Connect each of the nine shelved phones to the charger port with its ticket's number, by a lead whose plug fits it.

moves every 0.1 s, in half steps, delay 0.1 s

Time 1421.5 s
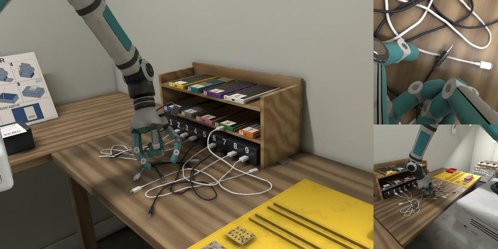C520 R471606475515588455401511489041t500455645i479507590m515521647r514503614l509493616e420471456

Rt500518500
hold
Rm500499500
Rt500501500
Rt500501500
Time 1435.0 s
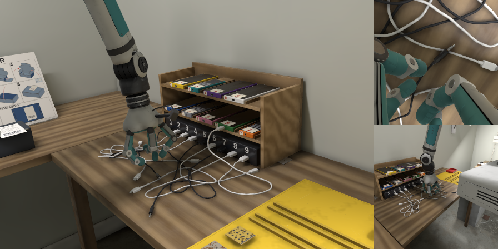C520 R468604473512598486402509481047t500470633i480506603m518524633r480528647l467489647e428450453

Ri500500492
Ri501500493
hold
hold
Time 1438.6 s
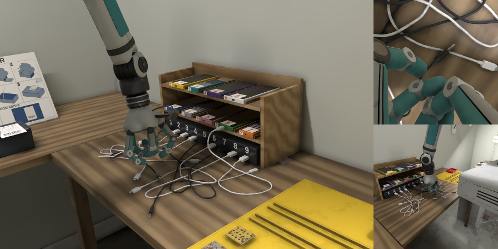C520 R468604473512598486402509481030t500470633i480506593m515520635r515501617l511491618e428450453

Rm492490491
Rm493490490
Rm492490490r497488487l506512488
hold
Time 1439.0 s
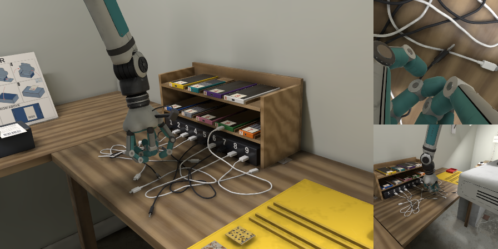C520 R468604473512598486402509481025t500470633i480506592m511513630r515500616l511491617e428450453

Rm492491490l505512488
Rm492491490l505512488
Rm492491490l505512488
Rr497488488l505512488
R500500496m496496496r499495495l503505495
R503510495502502501500
R506522494
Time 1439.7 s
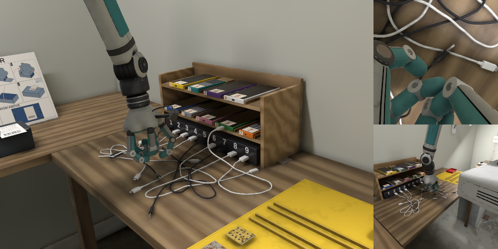C520 R469604472512598487402509482023t500470632i480506591m509511630r515500615l510490616e428450453

R509534491m496496496l502505495
R511540488
R509534489
R502522492
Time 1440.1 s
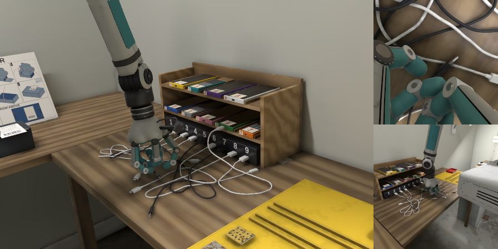C520 R471612471511598487402509482023t500470632i480506591m509511630r514500615l510490616e433455454

R500512496500500500500
R500506496
R501502498
hold
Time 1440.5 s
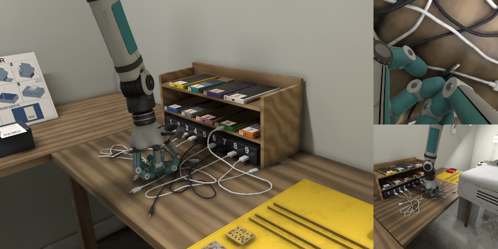C520 R471615470511598487402509482023t500470632i479506591m509511630r514500615l510490616e435458455

hold
R499498497
hold
Rt500504503
Rt500503504
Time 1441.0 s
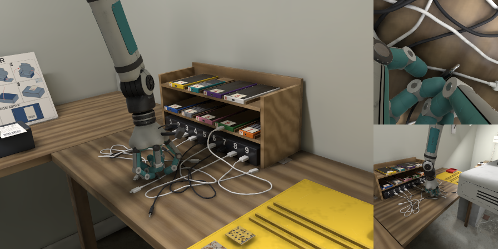C520 R471615470511598487402509482022t500471633i479506591m509511630r514500615l510490616e435458455

Rt500503504
Rt500504502
Rt500507499
Rt500507499
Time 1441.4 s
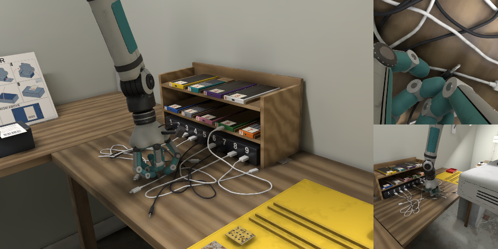C520 R472614471512598487402509482019t500476636i479506591m509511630r514500615l510490616e435458455

Rt500508497
Rt500510496
Rt500509495
Rt500509495
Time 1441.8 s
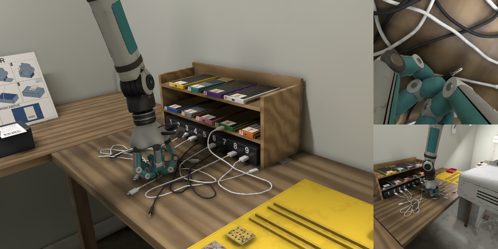C520 R471615470511598487402509482013t500485632i479506591m509511630r514500615l510490616e435458455

Rt500509495
Rt500509495
Rt500509494
Rt500509494l502505495
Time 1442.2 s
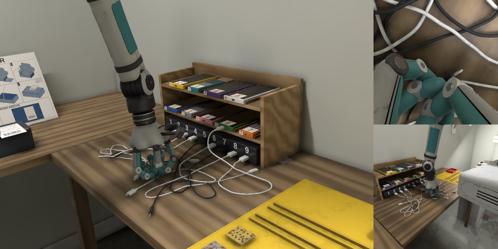C520 R471615470511598487402509482010t500489631i479507591m509511630r514501615l510491616e435458455

Rt500509494
Rt500509494l502505495
Rt500509494
hold
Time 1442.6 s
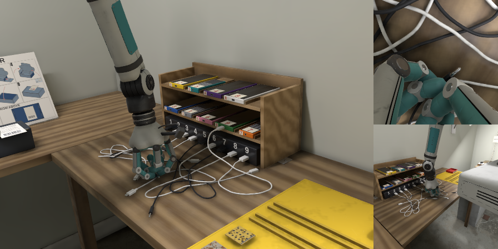C520 R471615470511598487402509482009t500491631i479507590m509511630r514501615l510491616e435458455

Rt500509494l502505495
hold
Rt500509494
Rm496496496r499494495
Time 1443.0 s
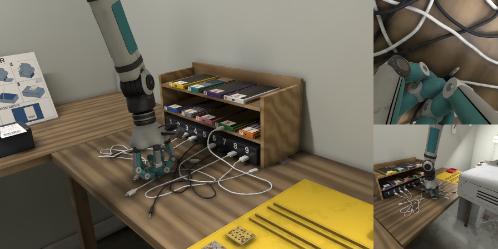C520 R471615470511598487402509482009t500492632i479507590m509511631r514501615l510491616e435458455

R497502496
Rt500509494r499494495l502505495
R497504496
Rt500509494
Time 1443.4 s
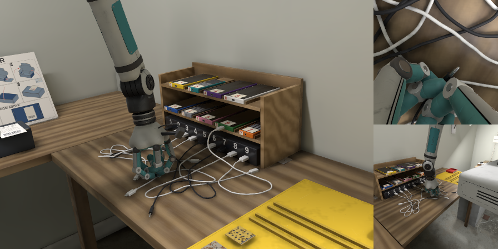C520 R471615470511598487402509482008t500493632i479507590m509512631r514502615l510491616e435458455

Rt500509494
R497500498m498497498r499494495
R497490498
R497480496t500509494
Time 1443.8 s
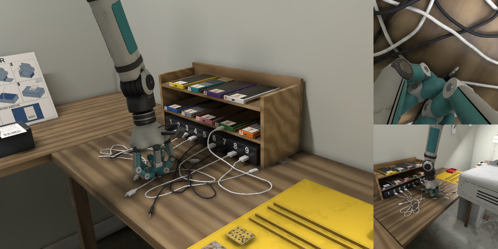C520 R471614470511598487402509482007t500495632i479507590m509512631r514502615l510492616e435457455

R499474497t500509494r499494495
R499478497l502505495
R501488498t500509494m498497497
R499496497r499494495
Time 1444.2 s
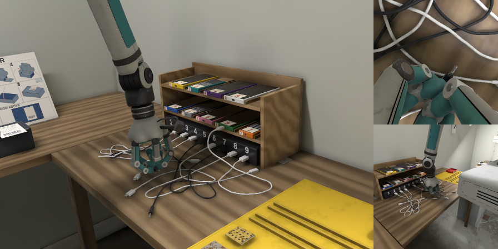C520 R471610470511598487402509482007t500496633i479507590m510513632r514502615l510492616e433455454

hold
Rt500509494r499494495l502505495
hold
hold
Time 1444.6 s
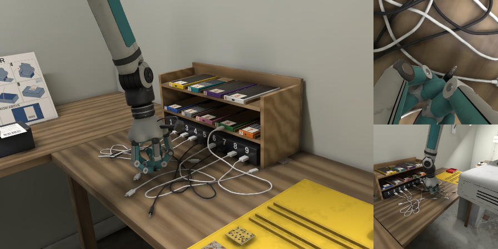C520 R471610470511598487402509482007t500497634i479507590m510513632r514503615l510492616e433454453

Rr499494496l502505495
Rt500509493r499494495
R497498498
R487496502500496500500m497497497
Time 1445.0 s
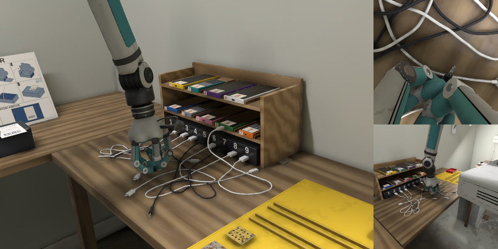C520 R471610470511598487402509482007t500498634i479507590m510514632r514503615l510492616e433454453

R475492509498490499500t500509493
R463490514497486496500
R454488518497484496500
R449492517497482498500t500509493r499494495
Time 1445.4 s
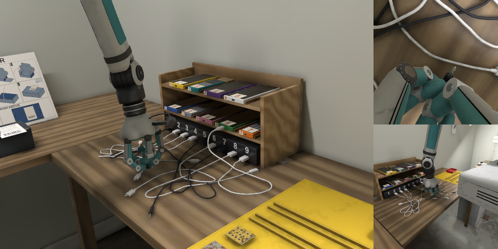C520 R465609473514598486404510474006t500498634i479507590m510515632r514503615l510493616e429453455

R451496518498480499500m498497498
R451498518500478500500
R453500515500480500500t500509493r499494495l502505495
R464502512500484500500
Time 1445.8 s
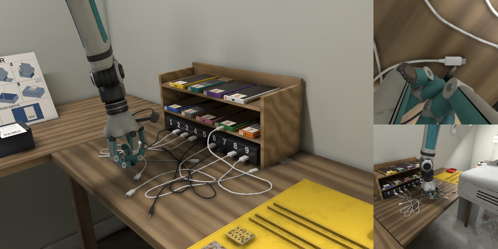C520 R454608477517598487409510459006t500499634i479507590m510515633r514503615l510493616e422450460

R476502507502490501500t500509493r499494495
R487500502502496501500t500509493r499494495
Rl502505495
Rt500509493r499494495
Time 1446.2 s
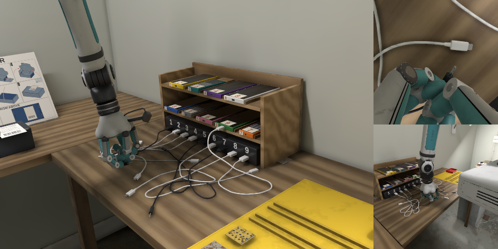C520 R449608479518598489412510454006t500499635i479507590m511515633r514504615l510494616e419450462

Rt500509493
Rr499494495l502505495
R502498497t500509493
R509500496503498499500t500509493
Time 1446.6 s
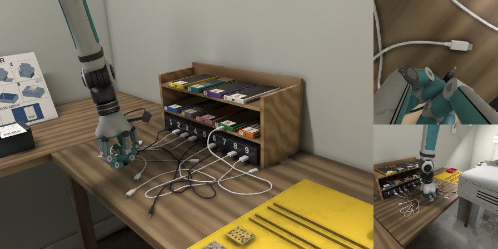C520 R450608479517598489412510454006t500500635i479507590m511516633r514505615l509494616e419450462

R519504495505498498500
R529506493507498499500
R534506492510500499500
R530506487511504497500
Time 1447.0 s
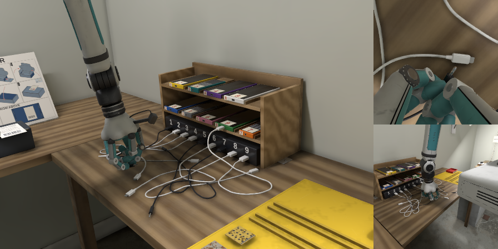C520 R455610478518598493412513453007t500501635i479507590m511516633r514505615l509494616e422451460

R522504485510510499500r499494495
R511502481510516499500
R505502478508520498500
R502502480505518498500
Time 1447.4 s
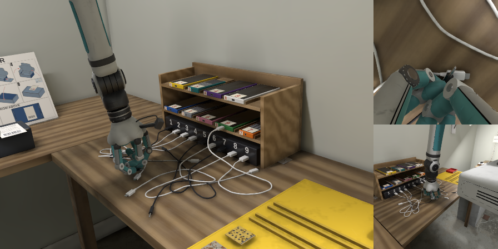C520 R459611475519598499408517465007t500501635i479507590m511516633r513505615l509494616e427451456

R502502485504516497500l502505495
R501502489r499494496
R499502493503504499500
hold
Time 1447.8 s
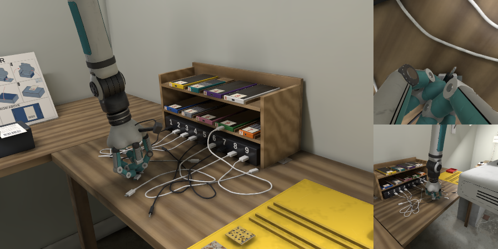C520 R459612473520598499406519472007t500501635i479507590m511516633r513505615l509495616e428452456

Rt500509493
hold
hold
hold
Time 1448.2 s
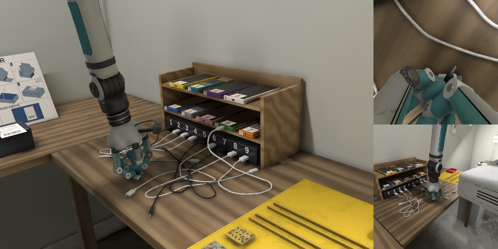C520 R459612473520598500406519472008t500501635i479507590m511516633r513505615l509495616e428452456

R501498498500504500500
R501498498500510500500
R501498498500516500500
R503496499500520500500
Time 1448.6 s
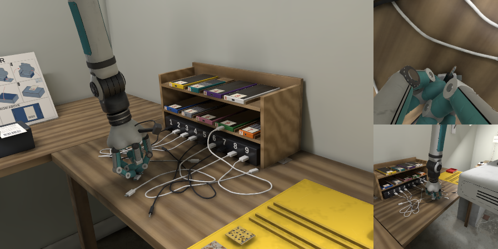C520 R459612473520598498404519479008t500501635i479507590m511517634r513505615l509495616e428452456

R503496499500524500500
R503498499500524500500
R503498499500522500500
R502498497500522500500
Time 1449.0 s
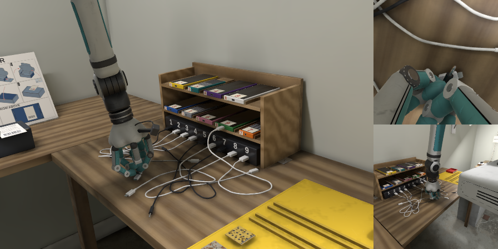C520 R460611473519598495402519494008t500501635i479507590m511516634r513505615l509495616e428452456

R502500497500518500500
R501500498500514500500
R499500497500508500500
R499502497r499494495
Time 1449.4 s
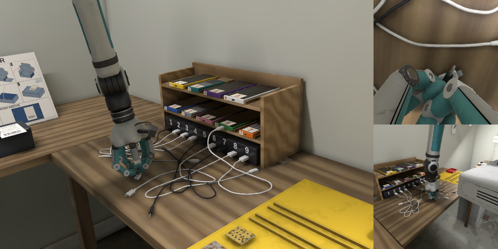C520 R460612473518598492402519507007t500501636i479507590m511516633r513505615l509495616e428453457

hold
hold
Ri500499502r500498498l501502499
Rt500505496m498497498
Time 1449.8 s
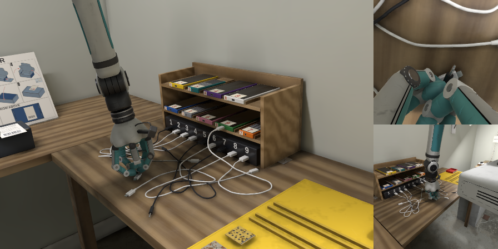C520 R460612473518598492402519507008t500501635i479507590m511516633r513505615l509495616e428453457

hold
hold
Rr500498499
hold
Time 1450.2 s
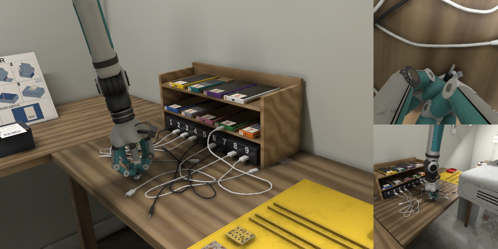C520 R460612473518598492402519507008t500501635i479507590m511516633r514506615l509495616e428453457

hold
Rt500499501m500501500
hold
Rt500499501m501501501
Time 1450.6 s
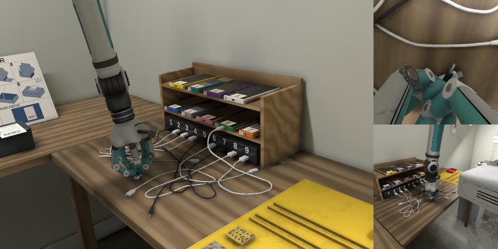C520 R460612473518598492402519507008t500499637i479507590m512517633r514506615l509495616e428453457

Rt500499501m502501501
hold
hold
Rm501502501
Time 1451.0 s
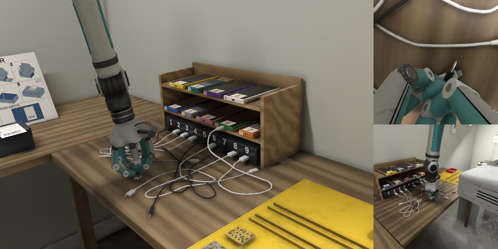C520 R460612473518598492402519507010t500499637i479507590m513518634r514506615l509495616e428453457

Rt500499501
hold
Rm501502501
hold
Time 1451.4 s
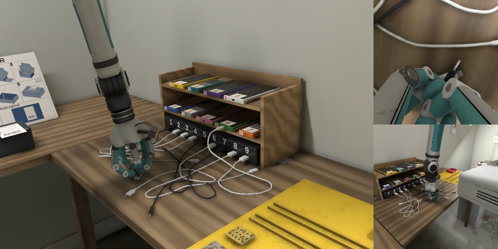C520 R460612473518598492402519507011t500499637i479507590m514519635r514506615l509495617e428453457

hold
Rm501501501
Rm501501501
Rm501501501
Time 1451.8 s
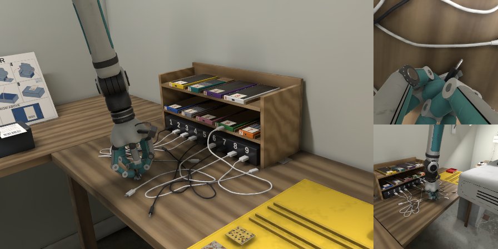C520 R460612473518598492402519507012t500499637i479507590m515521636r514506615l509495617e428453457

R499496497t500483504i501500503m508511504r496485488l507511483
R499488497m508511504
R498482499498500499500t500483503r497485488l507510483
R495478504491498500500t500483501m502503504r497485487l507510483
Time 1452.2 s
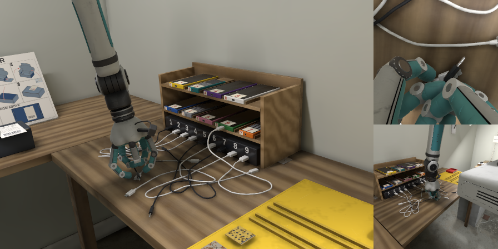C520 R460610473518598492402519507031t500482641i479507590m522531640r514504614l509495616e427451456

R492478510485496503500t500483501m499498504
R488486514476494505500t500483500m498497504l507511483
R488494514470492504500t500489499m499499504
R488496514469490503500r497485487
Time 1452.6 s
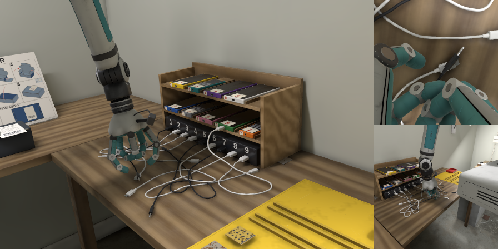C520 R458607475517596476401517499043t500462642i479507590m521530645r514504614l509494616e423452461

R486494513469490503500t500498498
R485494515470490501500
R486496513472490501500m500499500
R490496510477490501500
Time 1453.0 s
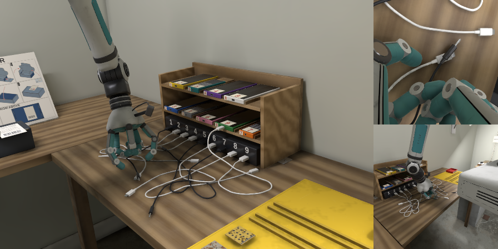C520 R456606478518589458402515489045t500461640i479507590m522530647r514504614l509494616e420457468

R493496505484494500500
R497498501t500500501
hold
Rt500499501
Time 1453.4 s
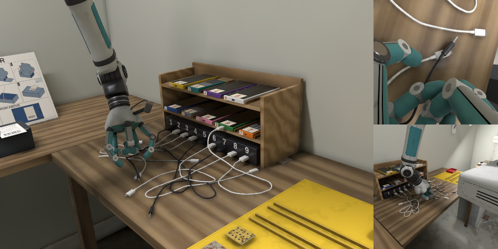C520 R454605479519584450402513484045t500460640i479507590m522530647r514504614l509494616e418461472

Rt500499501
hold
Rt500499501
R501498498500498500500t500499501
Rt500498501
Rt500498501
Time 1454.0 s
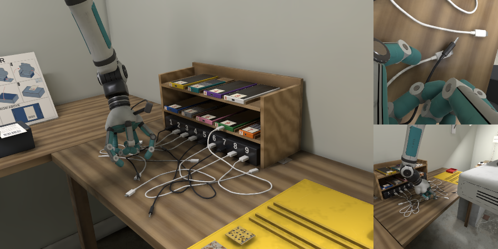C520 R455605479520585450402513484046t500459642i479507590m522530647r514504614l509494616e418461472

Rt500498502
Rt500498502
Rt500504502m496495500
Rt500520501m494492501
Rt500520501m494491501
Rt500514501m493490500
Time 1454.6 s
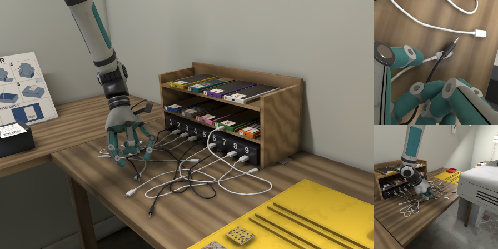C520 R455605479520585450402513484036t500468646i479507590m518525647r514504614l509494616e418461472

Rt500504501
hold
Rt500501500
hold
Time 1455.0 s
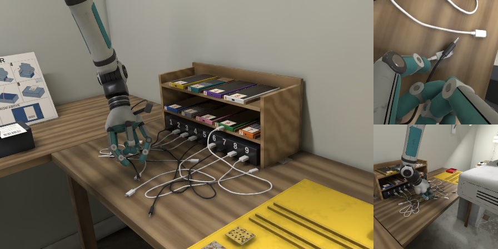C520 R455605479520585450402513484023t500476646i479507590m512516647r514504614l509494616e418461472

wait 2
R503502490500506500500t500500499r499495496l502504496
R506504481497514501500
R508506473496522500500t500501499
R512508466494526499500t500502499r499496497l502504496
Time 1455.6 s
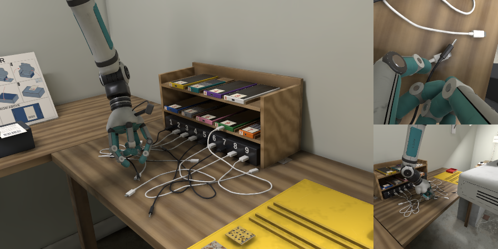C520 R455606477517584449402513488023t500477646i479507590m512516647r514504614l509494616e420462472

R513510464494526499500t500502499
R512510466494526499500
R508512473496520500500t500501499l502504496
R505512482497512501500t500501499
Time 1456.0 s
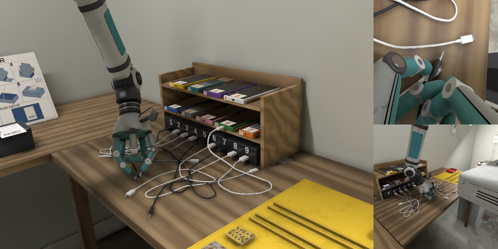C520 R458608470507581442401514508022t500479644i479507590m512516647r514504614l509494616e426466471

R500512491t500501499
R502510497t500501499
R504506497
hold
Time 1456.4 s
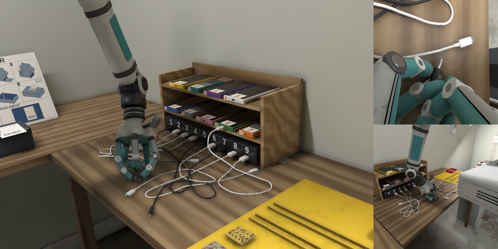C520 R459611468503581441402513513021t500480643i479507590m512516647r514504614l509494616e429469471

hold
hold
Rt500502502m498498500
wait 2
Rt500502501m498498500
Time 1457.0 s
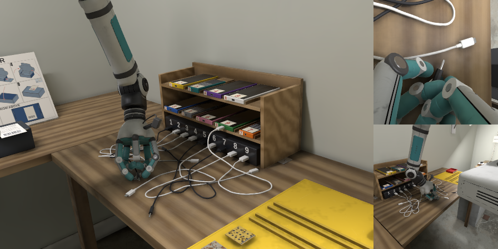C520 R459612468503581441402513513018t500482645i479507590m511515647r514504614l509494616e429469471

Rt500502501
Rt500502501m499498500
Rt500503501m499498500
Rt500504500m499498500
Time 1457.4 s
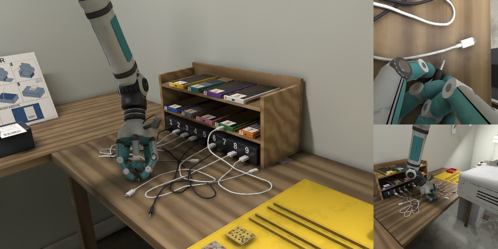C520 R459612468503581441402513513015t500485646i479507590m510513647r514504614l509494616e429469471

Rt500505499m498498500
Rt500508497
Rt500508496m498498500
Rt500507496
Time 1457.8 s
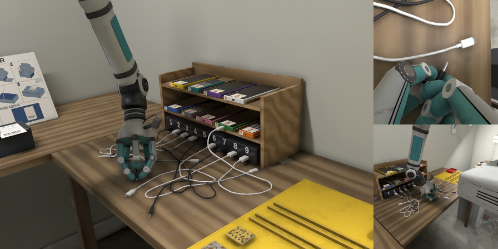C520 R459612468503581441402513513010t500491644i479507590m509512648r514504614l509494616e429469471

Rt500508496
Rt500507496m499498500
R499500497t500504498
Rt500498500
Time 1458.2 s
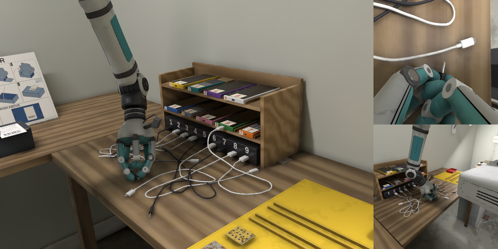C520 R459611468503581441402513513008t500495643i479507590m510513649r514504614l509494616e429469471

Rt500496501
Rt500496501
Rt500496501
Rt500497501
